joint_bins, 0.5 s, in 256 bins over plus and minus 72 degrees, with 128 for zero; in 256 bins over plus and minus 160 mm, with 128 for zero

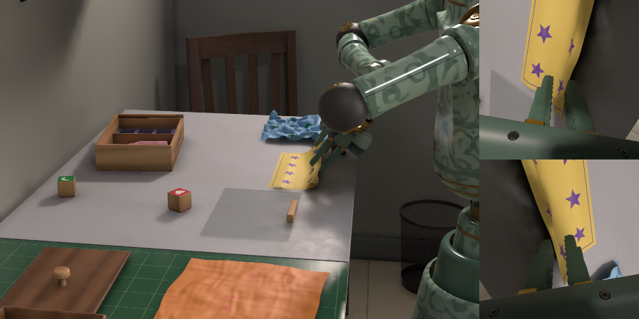R joints 78 24 -104 129 67 -121 59, 412 -63 47, 59 0 -81, 81 0 59, 15. L joints 79 26 -105 130 64 -117 58, 411 73 46, 59 -2 -81, -81 -2 -59, 16. Torso joints 271. Base. Camera 312 1771 650, 15 -93 -33, -99 -16 0

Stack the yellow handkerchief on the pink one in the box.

147 120 144 108 187 137 158 37 152 152 151 129 192 142 100 37 128 128 128 128
